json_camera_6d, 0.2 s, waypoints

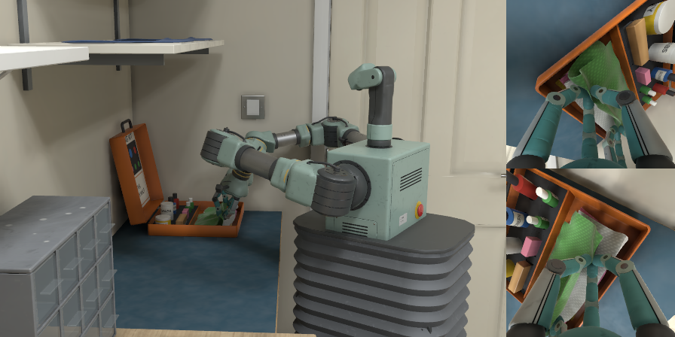R -87 114 2220, -40 82 41, 91 42 3, 2, tips 0 -7 146, 6 7 147, -7 7 146. L -100 148 2070, -39 84 38, -91 -41 -4, 3, tips 0 8 146, 6 -8 147, -7 -8 147. Base. Camera 643, 0 -98 -21
{"right": {"position": [-0.087, 0.114, 2.220], "rotation": [0.146, -0.386, 0.911, 0.906, 0.421, 0.033], "gripper": 0.002, "thumb": [0.000, -0.007, 0.146], "index": [0.006, 0.007, 0.147], "middle": [-0.007, 0.007, 0.146]}, "left": {"position": [-0.100, 0.148, 2.070], "rotation": [-0.127, 0.363, -0.923, -0.910, -0.413, -0.037], "gripper": 0.003, "thumb": [0.000, 0.008, 0.146], "index": [0.006, -0.008, 0.147], "middle": [-0.007, -0.008, 0.147]}, "base": [0.000, 0.000, 0.000]}

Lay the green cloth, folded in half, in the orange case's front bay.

{"right": {"position": [-0.089, 0.114, 2.218], "rotation": [0.146, -0.386, 0.911, 0.906, 0.421, 0.033], "gripper": 0.000, "thumb": [0.000, 0.003, 0.140], "index": [0.005, 0.004, 0.145], "middle": [-0.005, 0.003, 0.145]}, "left": {"position": [-0.101, 0.148, 2.067], "rotation": [-0.126, 0.350, -0.928, -0.911, -0.411, -0.031], "gripper": 0.000, "thumb": [0.000, -0.002, 0.140], "index": [0.005, -0.003, 0.145], "middle": [-0.005, -0.003, 0.145]}, "base": [0.000, 0.000, 0.000]}
